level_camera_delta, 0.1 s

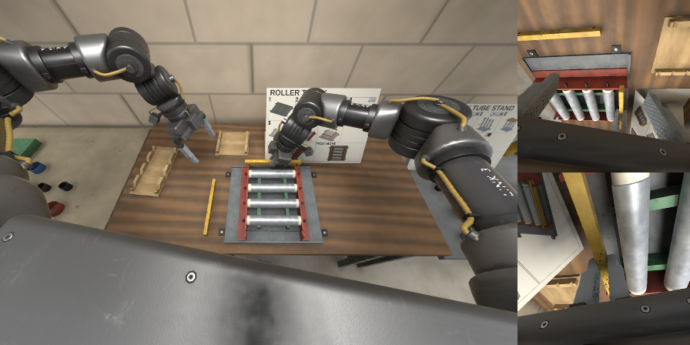R 55 578 423, -26 96 14, 0 14 -99, 12. L -183 461 400, 32 94 -11, 32 0 95, 110. Base. Head 10 57. Camera 663, 0 84 54, 100 0 0

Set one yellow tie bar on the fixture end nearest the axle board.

R500502499490501500488 L500500499 B500500500
